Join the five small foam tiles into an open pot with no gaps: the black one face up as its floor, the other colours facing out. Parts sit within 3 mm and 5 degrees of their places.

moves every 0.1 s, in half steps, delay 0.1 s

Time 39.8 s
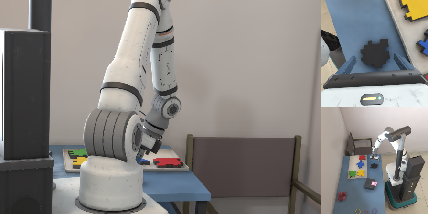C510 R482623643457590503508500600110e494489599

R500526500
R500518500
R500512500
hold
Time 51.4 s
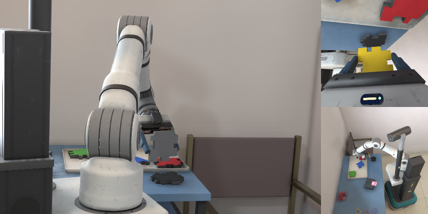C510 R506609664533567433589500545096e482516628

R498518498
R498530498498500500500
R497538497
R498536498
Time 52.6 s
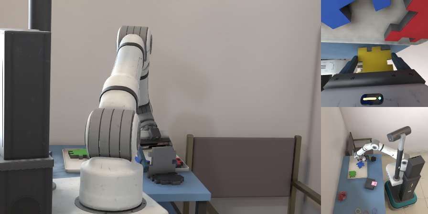C510 R506622664533566433589500545097e482524632

hold
hold
R500500500500500500509
hold
hold
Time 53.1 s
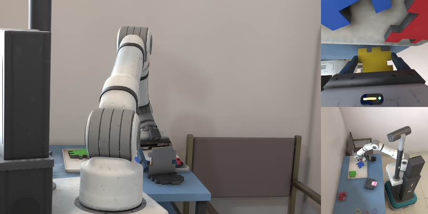C510 R506623664533566433589500545096e482524632

hold
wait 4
R497496503500500500505
R496492507500498500500
R493486515501496504500
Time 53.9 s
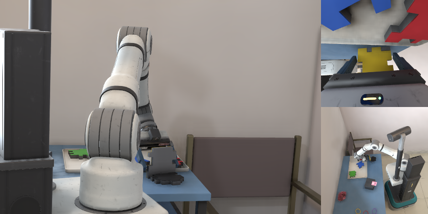C510 R506622664533566433589500545105e482524632

R489480522502492511500
R485474530504486519500
R482472533504480528500
R481472533506474538500
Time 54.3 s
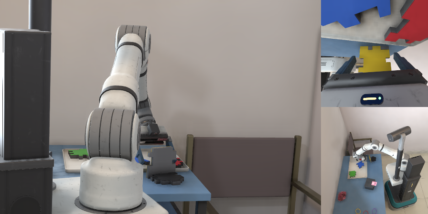C510 R504619668532569435586506550110e481523632

R478476534507468544500
R476480534508466547500
R472484533510466547500
R472488533510466549500
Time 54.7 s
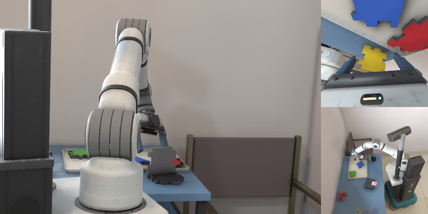C510 R499614675523580444569527567110e481518629

R472490533510464549500
R471494530510464549500
R469496530510464549500
R471498528510464549500
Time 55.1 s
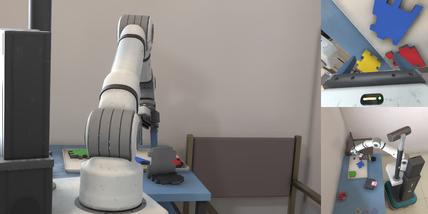C510 R493612681506588453537541583110e483516627

R471502528508464549500
R472504527508466549500
R472506525510466549500
R475508521510464549500
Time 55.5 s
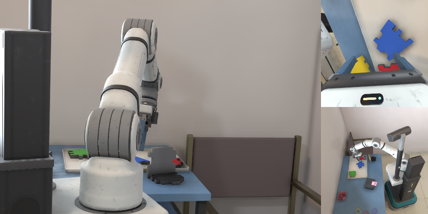C510 R487612687486589457499543590110e486519629

R477510520510464549500
R480512518508464549500
R481514514510466549500
R483514513510466547500
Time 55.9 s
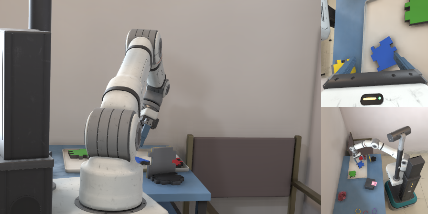C510 R481614692465582456458529586110e490530634

R488516510509468545500
R492514507507472541500
R495512503507478534500
R498506500505484522500
